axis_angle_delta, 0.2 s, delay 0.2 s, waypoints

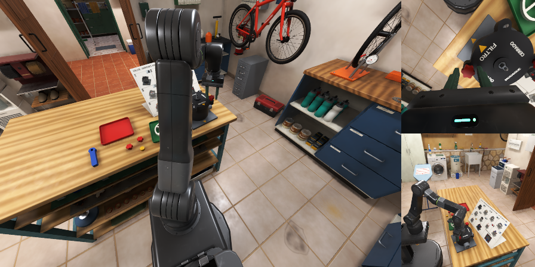R 505 -329 160, 0 0 -100, 54 84 0, 42. Base. Camera -95 -30 586, 62 -24 -74, -36 -93 0

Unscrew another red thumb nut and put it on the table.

position: 0.0 0.0 -0.1; rotation: 0.00 0.00 -1.00 29.0
base: 0.0 0.0 0.0
